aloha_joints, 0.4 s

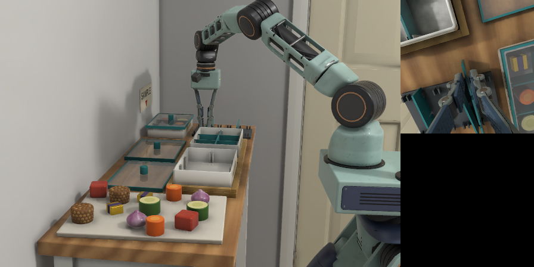R joints 32 53 -36 64 29 72 29, 435 -478 56, 0 1 -100, 100 -8 0, 13. Torso joints 323. Base. Camera 333 1314 459, 6 -97 -24, -100 -7 1
[0.554, 0.919, -0.621, 1.117, 0.509, 1.257, 0.508, 0.09, 0.323, 0.000, 0.000, 0.000]

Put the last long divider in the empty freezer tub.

[0.556, 0.925, -0.618, 1.127, 0.512, 1.241, 0.503, 0.07, 0.323, 0.000, 0.000, 0.000]
